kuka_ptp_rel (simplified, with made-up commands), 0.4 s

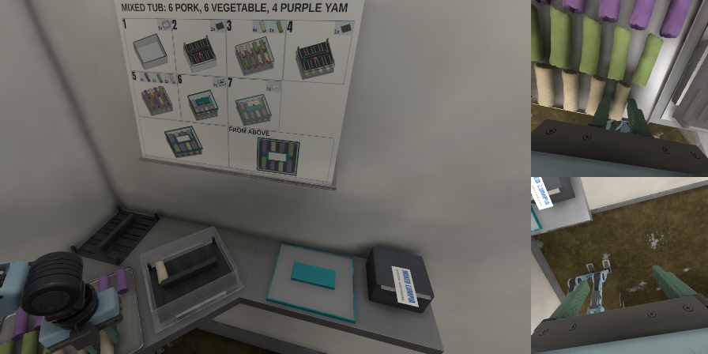R joints 9 113 9 134 105 -72 46, 329 -362 1023, 0 0 -100, 0 -100 0, 110. L joints 72 85 -82 128 68 -68 91, 301 394 825, -1 0 -100, 70 -72 -1, 29. Torso joints 455. Base. Head 14 35. Camera 170 21 1387, 80 20 -57, 24 -97 0

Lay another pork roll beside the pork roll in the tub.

R: PTP_REL {A1 -0.07, A2 0.03, A3 0.05, A4 -0.02, A5 0.01, A6 0.02, A7 0.00}
L: PTP_REL {A1 -0.03, A2 -0.05, A3 -0.04, A4 -0.13, A5 -0.02, A6 0.07, A7 -0.07}
L: GRIP(24.8)
